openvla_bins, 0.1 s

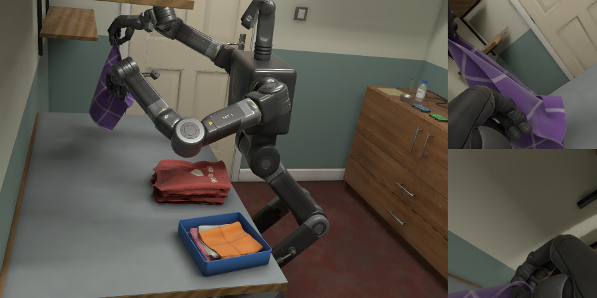R -392 -385 1715, -50 65 57, -85 -49 -19, 0, tips 16 45 121, 22 57 125, 4 55 124, -13 53 122, -27 54 109. L -368 -191 1695, -24 68 69, 24 73 -64, 20, tips 15 -29 125, 21 -64 125, 4 -64 125, -13 -65 121, -27 -67 109. Base. Camera 784, 13 -91 -40

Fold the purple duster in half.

128 128 128 128 128 128 0 128 128 128 128 128 128 128 128 128 128 128 128 128 128 128 128 128 128 128 128 128 55 128 128 128 128 128 128 128 128 128 128 128 128 128 128 128 128 128 128
